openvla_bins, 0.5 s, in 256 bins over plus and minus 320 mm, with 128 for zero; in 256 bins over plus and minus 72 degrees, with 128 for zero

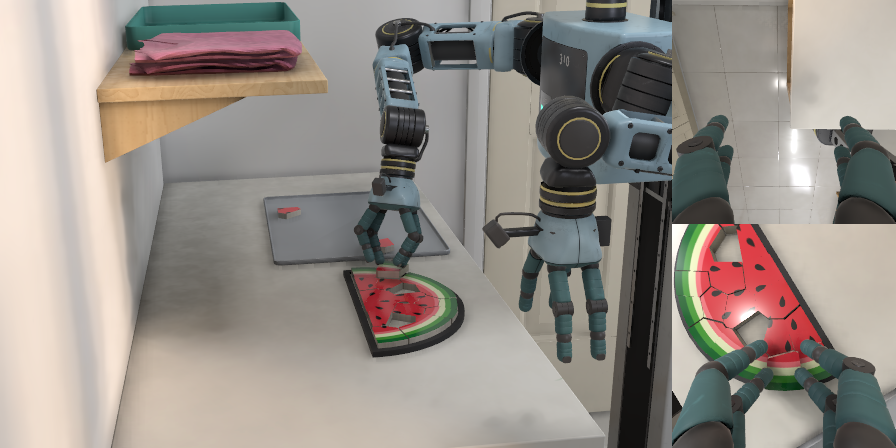R 88 55 1550, -11 99 0, -91 -10 39, 33, tips 19 -24 131, 19 25 131, -19 20 134, -19 -20 134. L 252 112 1034, 2 95 32, -12 -32 94, 112, tips 19 66 131, 19 -66 131, -19 -66 131, -19 66 131. Base. Camera 602, -2 -95 -32

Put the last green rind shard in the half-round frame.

128 129 128 128 128 128 75 128 128 128 128 128 128 128 128 128 128 128 128 128 128 128 128 128 128 255 128 128 128 128 128 128 128 128 128 128 128 128 128 128 128
